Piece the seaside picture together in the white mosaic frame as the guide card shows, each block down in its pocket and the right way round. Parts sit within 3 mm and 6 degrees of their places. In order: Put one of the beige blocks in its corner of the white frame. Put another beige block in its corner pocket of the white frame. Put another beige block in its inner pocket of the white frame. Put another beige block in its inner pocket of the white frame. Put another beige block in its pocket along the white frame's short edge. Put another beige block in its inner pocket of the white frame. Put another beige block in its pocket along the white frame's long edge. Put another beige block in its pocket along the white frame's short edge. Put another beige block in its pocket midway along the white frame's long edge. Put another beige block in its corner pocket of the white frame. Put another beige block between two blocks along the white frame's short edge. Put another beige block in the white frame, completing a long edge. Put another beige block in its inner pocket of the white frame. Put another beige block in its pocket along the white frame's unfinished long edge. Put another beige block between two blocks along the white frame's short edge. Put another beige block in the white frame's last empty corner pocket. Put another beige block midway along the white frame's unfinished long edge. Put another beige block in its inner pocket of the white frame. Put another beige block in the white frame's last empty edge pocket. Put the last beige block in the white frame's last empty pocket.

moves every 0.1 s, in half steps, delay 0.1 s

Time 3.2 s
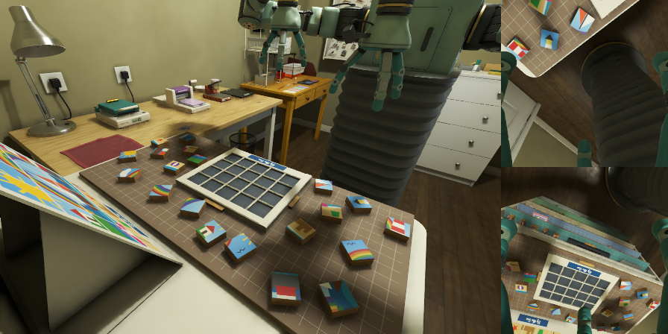C531 R527524453500600500575500434142t500418647i571541647m429541647e502488514 L568530381500600500425500566142t500582647i571459647m429459647e630475347

R504498501 L504498501
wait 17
R502498499t500501500i499500500m501500500 L504498499500498500500t500499500i499501500m501501500
R502502492500494500500t500509500i492496500m508496500 L513500491500482500500t500491500i492505500m508505500
R501510482500486500500t500512500i490494500m510494500 L524506482500462500500t500488500i490506500m510506500
R501522469500472500500t500511500i491494500m509494500 L542512468500432500500t500489500i490506500m510506500
R498534456500462500500t500508499i491495499m509495499 L558520456500406500500t500492500i491505500m509505500
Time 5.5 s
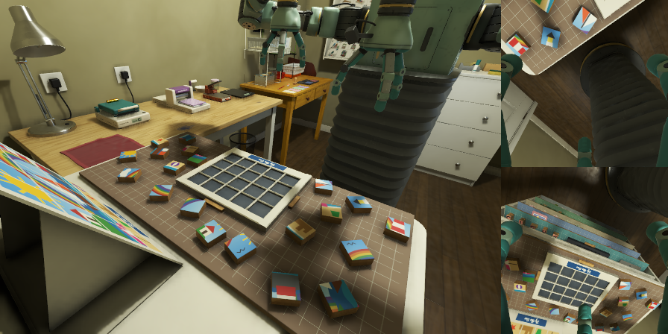C531 R527524452500600500576500435137t500423647i566539647m434539647e501488513 L569531381500600500422500563138t500577647i566462647m434462647e631476346

R498540448500456500500t500506500i491495500m509495500 L571524450500388500500t500494500i490505500m510505500
R497542445500454500500t500505500i491495500m509495500 L574526446500380500500t500495500i490505500m510505500
R497542445498454499500t500506500i496498500m504498500 L574524446500378500500t500495500i496502500m504502500
R495542446498454499500t500507500i496498500m504498500 L574524446500378500500t500493500i497502500m503502500e577552470
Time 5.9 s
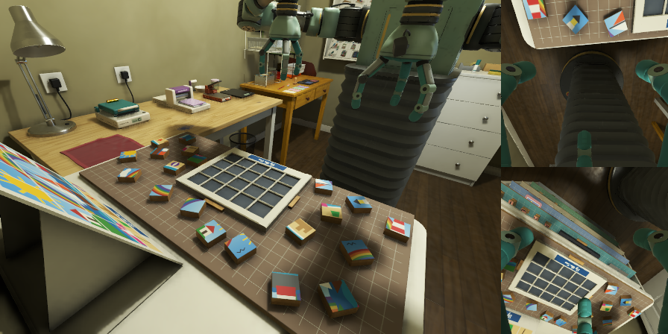C531 R526529445501600500587500451112t500434647i555532647m445532647e500490507 L577534374500600500402500518112t500566647i555468647m445468647e641481341

R495542444498452499500t500498500 L573524448501378498500t500502500i498501500m502501500e576556474
R495544444500452500500t500501501i491495500m509495500 L574524446501378498500t500498501i491506500m509506500e577556478
R497544445499452502500t500502500i499499500m501499500 L574524446501376498500t500497500i499501500m501501500e580550481
R497542447499454502500t500502500i499499500m501499500 L574526446501376498500t500497500i499501500m501501500
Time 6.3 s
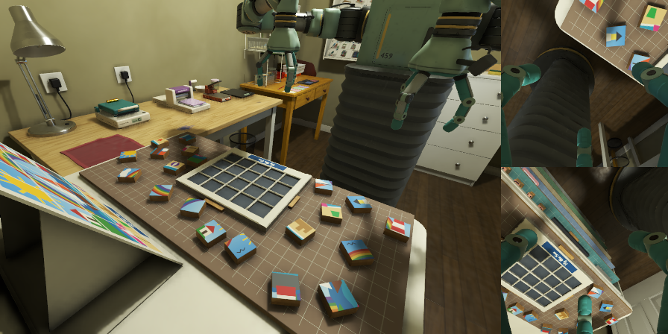C531 R525538435501600500598499479102t500437647i549529647m451529647e500493499 L590539364500600501417501445102t500563647i549472647m451472647e654490336

R498534456498462499500t500504500i503502500m497502500 L574526446501376498500t500496499i503498500m497498500
R499526466498470499500t500502500 L571524448500382500500
R499516481 L560520457500398500500
R500506492 L547514468500422500500
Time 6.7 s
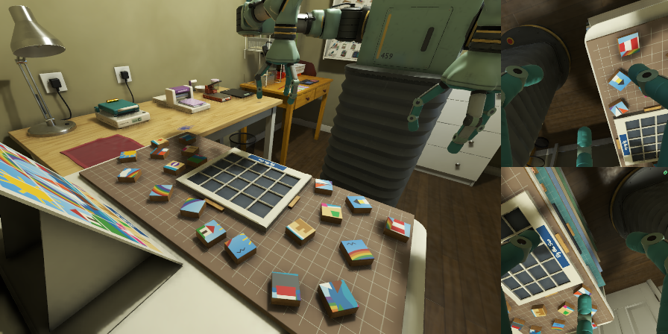C531 R524544427501600500600499502098t500442647i549528647m451528647e500495493 L602543355500600501470501405097t500558647i549472647m451472647e668497335

R501500498 L528508481500452500500
hold
hold
hold
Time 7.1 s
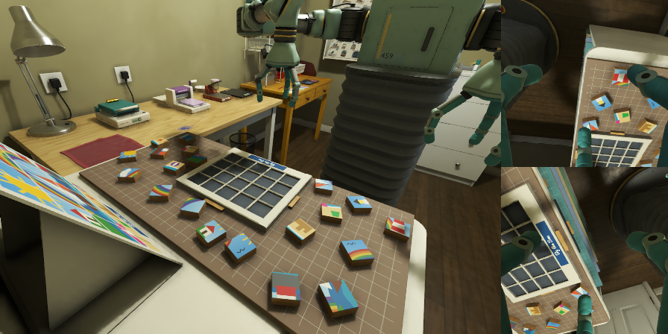C531 R524545426501600500600499505098t500442647i549529647m451529647e500495492 L608545351499600502505502400098t500557647i549472647m451472647e675500335

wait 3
R503494503 L503496503
hold
R503494503 L503496503
L503496503
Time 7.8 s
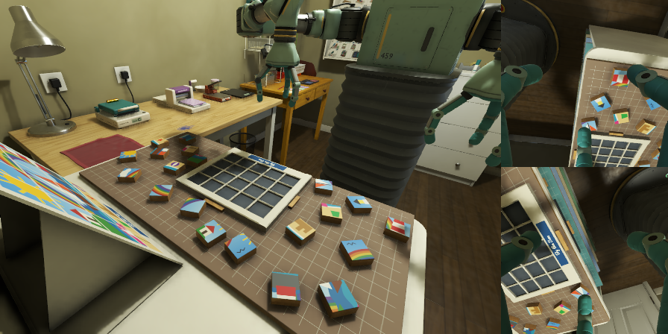C531 R524545426501600500600499505098t500442647i549529647m451529647e500495492 L608545351499600501505501400098t500557647i549472647m451472647e676500335

hold
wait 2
B501498500
B506492501
B514483502
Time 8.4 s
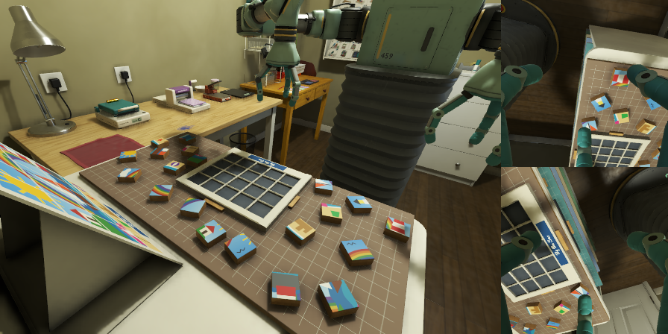C531 R524545426501600500600499505098t500442647i549529647m451529647e500495492 L608545351499600501505501400098t500557647i549472647m451472647e676500335

B522474503
B529465504
B535457505
B540451506
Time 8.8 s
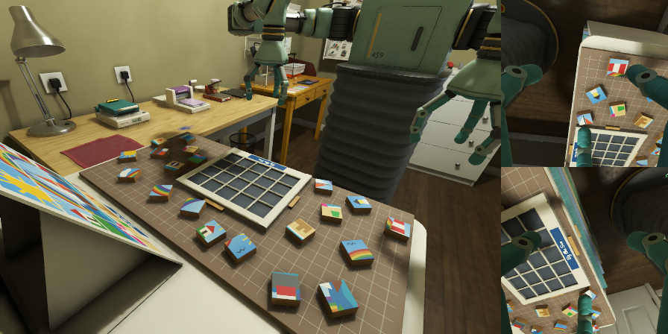C531 R513545425501600500600499506098t500442647i549529647m451529647e488495491 L598545351499600502506502400098t500557647i549472647m451472647e664500335

B543448506
R503496503500498500500 B545446507
B545445507
B543447507
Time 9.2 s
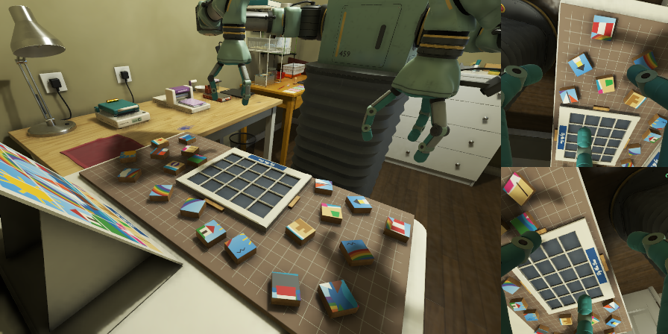C531 R487545424501600500600499508098t500442647i549529647m451529647e461495490 L572545352499600501508501400098t500557647i549472647m451472647e640500337

B540451506
B536456505
L506496502500500500500 B531462504
B524471503
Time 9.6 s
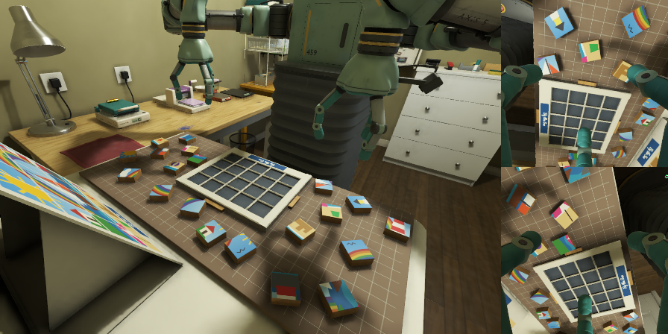C531 R461545423502600500599498510098t500442647i549529647m451529647e435495488 L548545352500600501510501400098t500557647i549472647m451472647e617500338

B516481502
B508491501
hold
hold
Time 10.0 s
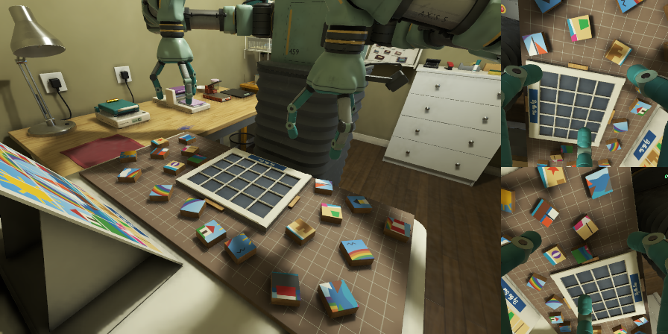C531 R450545422502600500599498511098t500442647i549529647m451529647e424495486 L537545351500600501510501401098t500557647i549472647m451472647e607500338

hold
hold
hold
hold
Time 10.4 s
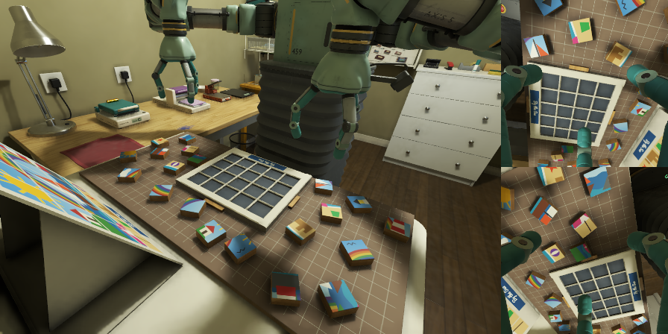C531 R452544422501600500599499511098t500442647i549529647m451529647e424495486 L539545351499600501510502401098t500557647i549472647m451472647e606500338

hold
hold
hold
L504498501
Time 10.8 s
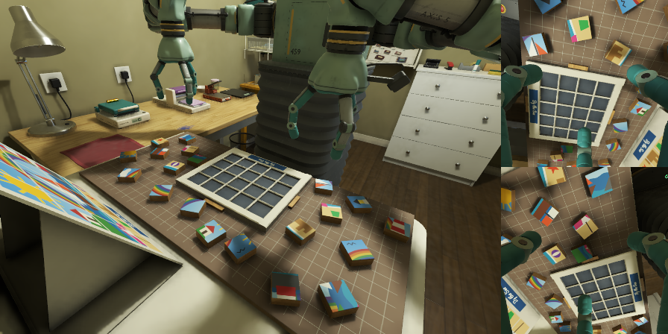C531 R451545422501600500599499511098t500442647i549529647m451529647e424495486 L538545351500600501510502401098t500557647i549472647m451472647e606500338

hold
hold
R501500502 L501500502
R501510502e501514496 L501510502e498514499
R501528502e501532496 L501528502e496532499
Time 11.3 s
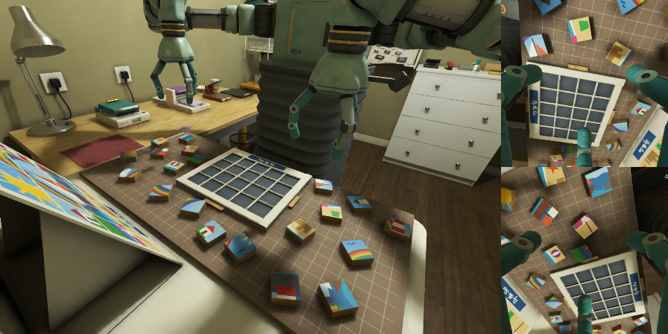C531 R451545422501600500599499511098t500442647i549529647m451529647e424495486 L538545351500600502510502401098t500557647i549472647m451472647e606500338

R501548502e501552496 L501548502e496552499
R502564501e501564496 L501564502e498564499
R502568501e501568496 L499568502e498566499
R502566501e501566496 L502566501e498566499
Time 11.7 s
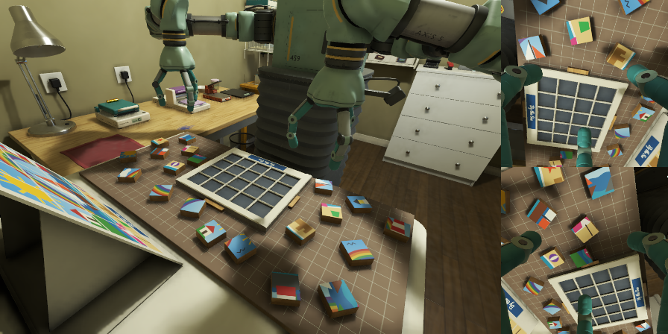C531 R451552422501600500599499511098t500442647i549529647m451529647e424502486 L538552351500600501510502401098t500557647i549472647m451472647e606507338

R501562502e501564498 L502560501e498564499
R501552502e501560496 L502552501e496560499
R501538502e501548496 L501538502e496548499
R502520501
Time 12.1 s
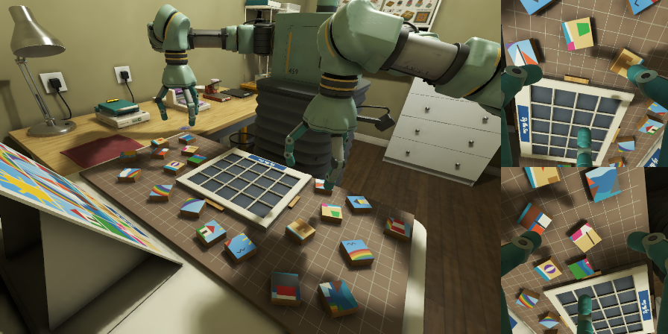C531 R451562422501600500599499511098t500442647i549529647m451529647e424512486 L538563351500600502510502401098t500557647i549472647m451472647e607517338

hold
hold
hold
hold
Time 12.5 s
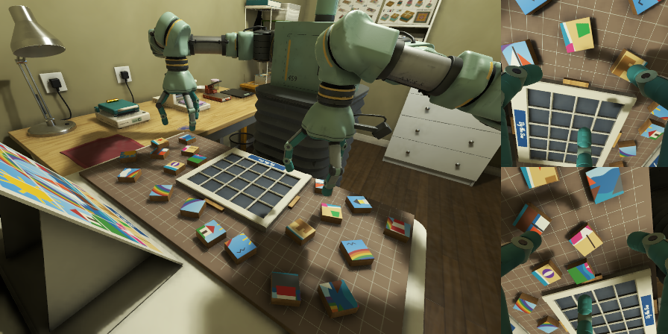C531 R451565422501600500599499511098t500442647i549529647m451529647e424515486 L538565351500600501510501401098t500557647i549472647m451472647e606520338

hold
R483504495500498500500t500506500i496497500m504497500 L515508504t500495500i496502500m504502500
R458510488500494500500t500512500i490494500m510494500 L533518507500502500500
R422522475500488500500 L561532511
R393530465500484500500t500508500i490494497m510494497 L582544513500504500500t500498500i496502500m504502500
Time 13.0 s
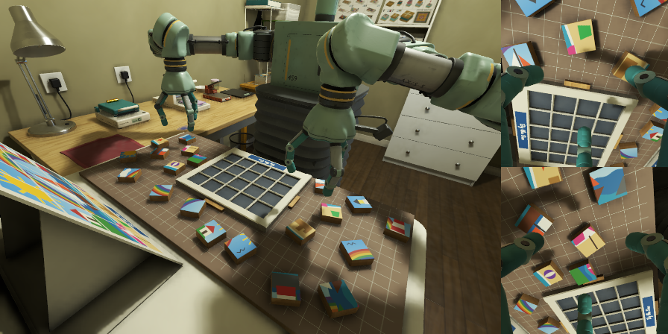C531 R449566421501600500599499512090t500447647i546527647m454527647e424516486 L540566352500600501510502401092t500554647i547473647m453473647e608521338

R375536458500480500500t500509494i491495493m509495493 L597552517500504500500t500498500i496502500m504502500
R368538454499478502500t500504497i496497497m504497497 L603554517500504500500t500497500i496502500m504502500
R364540452499478502500t500504495i497498496m503498496 L605554520500504500500t500497500i497502500m503502500
R367538456499480502500t500501500i498499499m502499499 L603552519t500492500i491506499m509506499
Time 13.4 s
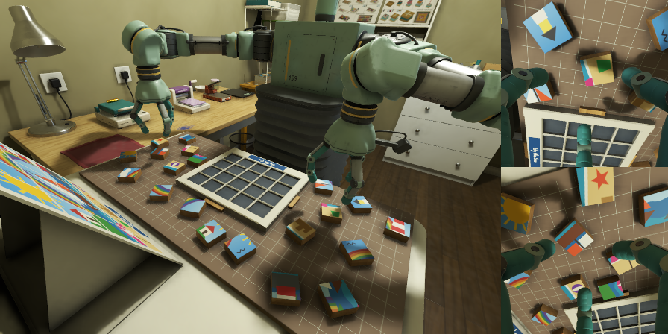C531 R433570416502600501598498520066t500458645i535520643m465520643e424516484 L551573354500600501508501400085t500551647i543475647m457475647e622525341

R386532463499482502500t500506499i492496497m508496497 L587546517501504498500t500498500i498502500m502502500
R412524473498486501500t500502499i499500500m501500500 L567536513i501499500m499499500
R449514483t500501497i501501499m499501499 L541520510
Rt500499498 Li503498500m497498500
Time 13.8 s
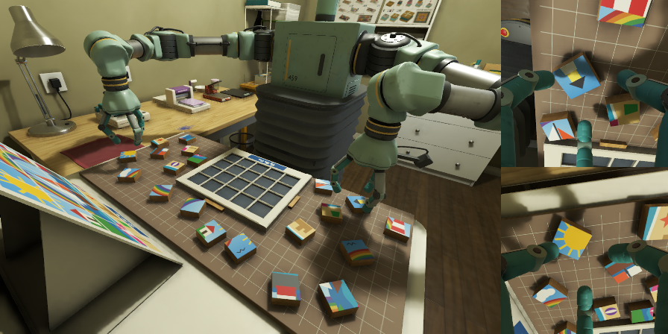C531 R411577408502600501595498531055t500463642i530518640m470518640e425517476 L568582356500600501506501400075t500547647i539478647m461478647e638527347

hold
Ri501500500m499500500 L501498502
R499498502499500502500
hold
hold
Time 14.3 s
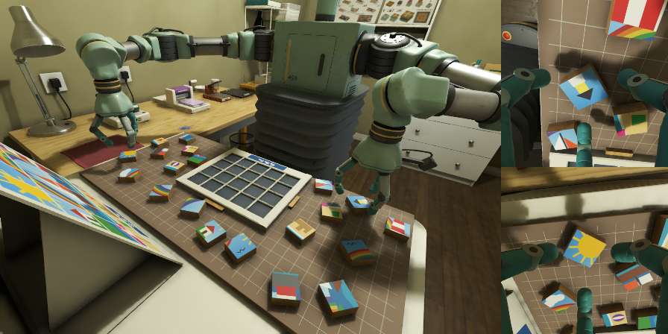C531 R408578406502600500594498533061t500462640i533519640m467519640e426517475 L571583357500600502506502400080t500548647i541476647m459476647e640527348

hold
R502498501
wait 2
L499514502499500502500t500492495i493504495m507504495
L499530502t500488490i490506490m510506490
L501536502t500488490i490506490m510506490
L501530502t500493492i496503494m504503494
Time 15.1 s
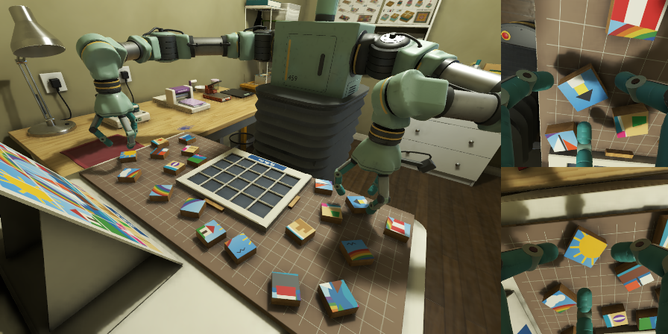C531 R408578406501600500594499533061t500462640i533519640m467519640e426517475 L570584357500600501506501400072t500543644i538478645m462478645e640528348

Lt500498497i496502494m504502494
L499508502i497502496m503502496
hold
Lt500499499
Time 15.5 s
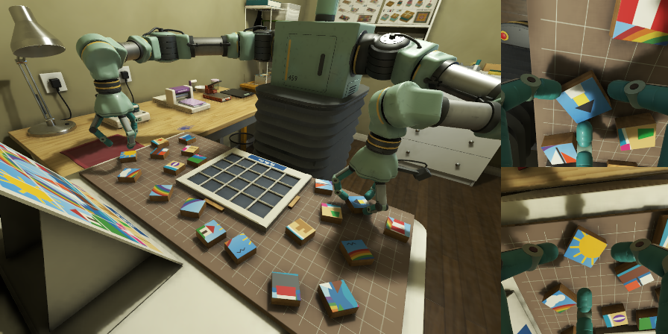C531 R408578406501600500594499533061t500462640i533519640m467519640e426517475 L570589357500600501506502400051t500534635i529483634m471483634e641530349

Lt500498498
Lt500498501i497501499m503501499
Lt500499503i495503498m505503498
Lt500499503
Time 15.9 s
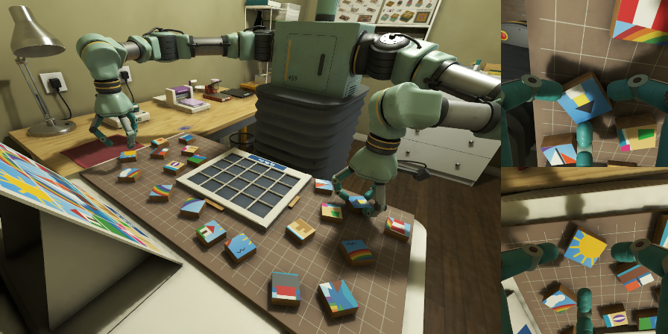C531 R408578406501600500594499533061t500462640i533519640m467519640e426517475 L570590357500600501506501400049t500533634i528484633m472484633e641530349

R499500502t500492506i507504506m493504506 Lt500497499i493504497m507504497
R499504502t500491506i508505506m492505506 Lt500496498i492503497m508503497
R499512502500498500500t500492505 Lt500496497i491503496m509503496
R501520502500496500500i503502502m497502502 Li490503496m510503496
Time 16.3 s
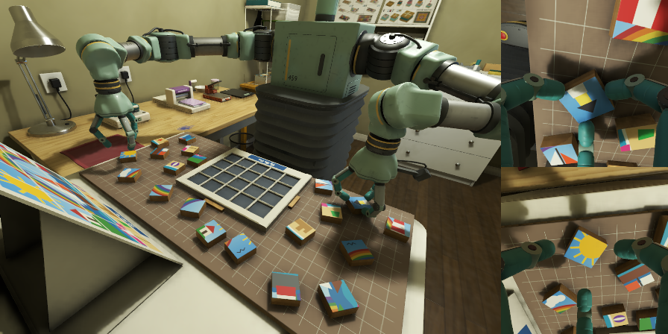C531 R408579406501600500594499533073t500456645i539522645m461522645e426517474 L570590357500600501506501400046t500531636i528486633m472486633e641530349

R501522502 Li489504495m511504495
R501520502 Lt500497499i488504495
R501512502500498500500 L502496501t500496499i488504494m512504494
R501506502 L502492501i487505494m513505494
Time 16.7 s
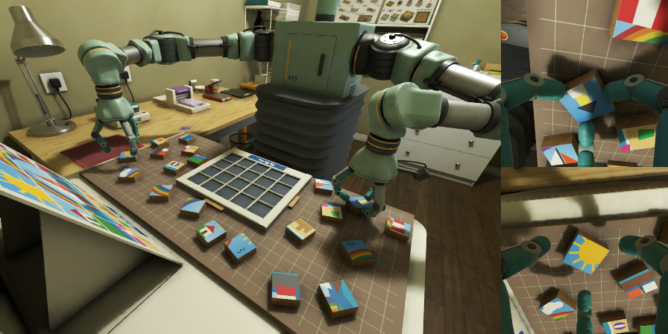C531 R408582406501600500594498535080t500452647i542524646m458524646e426519474 L570590357500600501506502400046t500530635i528487633m472487633e641530349

L502478501t500495498i486505493m514505493
L501456502
L488442505500496500500
L468442510500492500500
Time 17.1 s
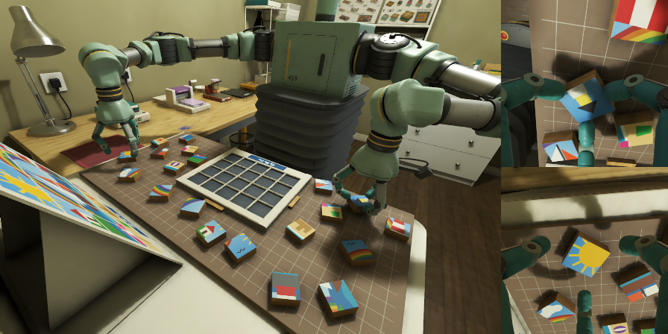C531 R408583406501600501594498535080t500452647i542524646m458524646e426520474 L570587357500600501506501400045t500530635i528487633m472487633e641529349

L430454517500482500500
L393466525500472500500t500496499m514504493
L362476531500464500500
L346482535500462500500
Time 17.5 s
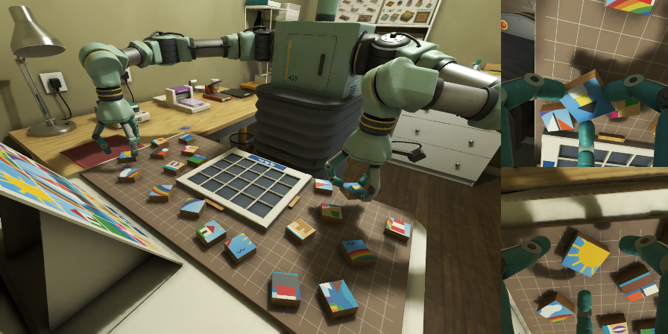C531 R408583406501600501594499535080t500452647i542524646m458524646e426520474 L562579359499600501514501401045t500530635i528487633m472487633e631528344

L341484538500460500500i486504493
R501496502 L341486538500460500500
L341490538500458500500
L341494538500460500500
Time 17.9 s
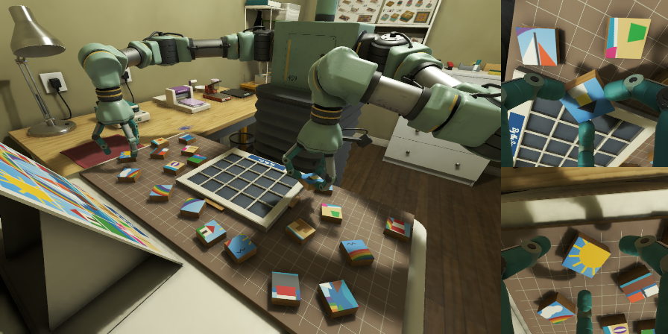C531 R408583406501600501594498535080t500452647i542524646m458524646e426520474 L540577363500600502532502405045t500530635i528487633m472487633e602532339

L341498538499460502500e338496528
L343500538499460502500e343490538
L344502536499458502500e351486547
L344506536499458502500e357488557
